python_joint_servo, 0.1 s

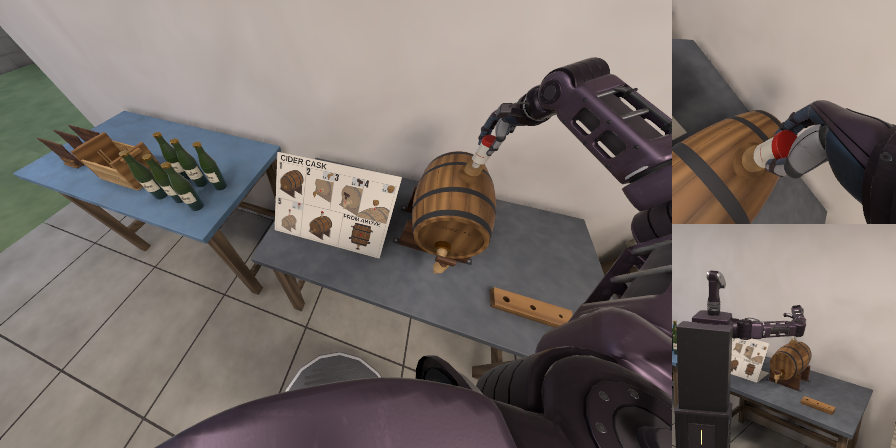R joints 85 71 -75 77 73 -66 20, 551 -465 396, -1 -1 -100, 97 -23 -1, 30, tips 12 14 105, 20 56 106, 5 57 106, -9 36 47, -18 35 43. Torso joints 786. Base. Camera 123 -15 737, 58 -9 -81, -15 -99 0
arm.servo_j([1.484, 1.240, -1.302, 1.341, 1.278, -1.145, 0.349])
arm.gripper.move(0.030)
arm.move_thumb(0.012, 0.014, 0.105)
arm.move_index(0.020, 0.056, 0.106)
arm.move_middle(0.005, 0.057, 0.106)
arm.move_ring(-0.009, 0.036, 0.047)
arm.move_little(-0.018, 0.035, 0.043)
torso.move(0.786)
base.move(0.000, 0.000, 0.000)

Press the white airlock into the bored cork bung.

arm.servo_j([1.483, 1.241, -1.302, 1.341, 1.279, -1.145, 0.349])
arm.gripper.move(0.014)
arm.move_thumb(0.013, 0.032, 0.101)
arm.move_index(0.019, 0.048, 0.104)
arm.move_middle(0.005, 0.048, 0.102)
